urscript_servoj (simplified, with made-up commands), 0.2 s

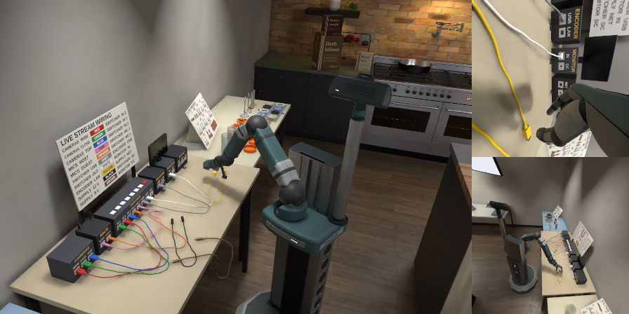R joints 99 44 103 -23 -60, -64 -653 915, -59 -41 -70, 57 -82 0, 18, tips 15 23 124, 15 70 125, 6 44 75. Torso joints 647. Base. Camera 1222 781 2043, -63 -61 -48, -71 71 3
servoj([1.7265, 0.7682, 1.8001, -0.4098, -1.0401])
rq_move(206)
set_thumb([0.015, 0.023, 0.124])
set_index([0.015, 0.070, 0.125])
set_middle([0.006, 0.044, 0.075])
set_torso([0.647])
set_base([0.000, 0.000, 0.0000])

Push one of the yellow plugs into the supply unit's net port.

servoj([1.7293, 0.7763, 1.7965, -0.4150, -1.0461])
set_base([0.000, 0.000, -0.0004])
